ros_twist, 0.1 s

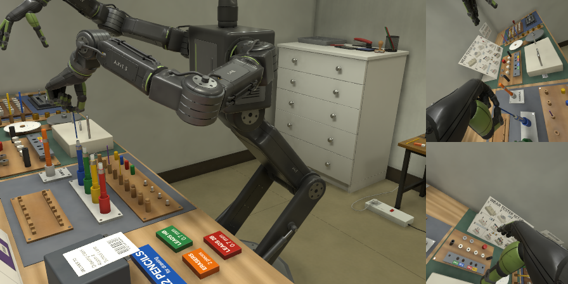R 606 -232 355, 0 0 -100, 100 0 0, 96, tips 15 -12 123, 21 106 124, 4 106 125, -13 107 122, -28 104 102. L 527 76 207, 4 -6 -100, -62 78 -7, 0, tips 17 -36 106, 19 -51 108, 6 -43 71, -10 -40 63, -21 -39 57. Base. Camera 629 1128 505, -41 -84 -36, -90 44 0

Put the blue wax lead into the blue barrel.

right_twist: {linear: {x: 0.000, y: 0.000, z: 0.000}, angular: {x: 0.00, y: 0.00, z: 0.00}}
right_gripper: {position: 0.096}
right_thumb: {thumb_x: 0.000, thumb_y: 0.000, thumb_z: 0.000}
right_index: {index_x: 0.000, index_y: 0.000, index_z: 0.000}
right_middle: {middle_x: 0.000, middle_y: 0.000, middle_z: 0.000}
right_ring: {ring_x: 0.000, ring_y: 0.000, ring_z: 0.000}
right_little: {little_x: 0.000, little_y: 0.000, little_z: 0.000}
left_twist: {linear: {x: -0.005, y: -0.002, z: -0.026}, angular: {x: 0.00, y: 0.00, z: 0.00}}
left_gripper: {position: 0.000}
left_thumb: {thumb_x: 0.000, thumb_y: 0.000, thumb_z: 0.000}
left_index: {index_x: 0.000, index_y: 0.000, index_z: 0.000}
left_middle: {middle_x: 0.000, middle_y: 0.000, middle_z: 0.000}
left_ring: {ring_x: 0.000, ring_y: 0.000, ring_z: 0.000}
left_little: {little_x: 0.000, little_y: 0.000, little_z: 0.000}
cmd_vel: {linear: {x: 0.000, y: 0.000}, angular: {z: 0.00}}
